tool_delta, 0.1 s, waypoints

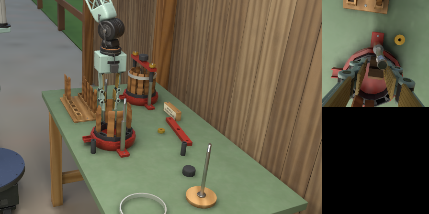R -169 686 1532, 1 100 0, 90 -1 44, 39. Base. Camera 832, 4 40 91, 100 -9 0

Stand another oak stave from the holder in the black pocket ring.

R500500500499500500500 B500500500
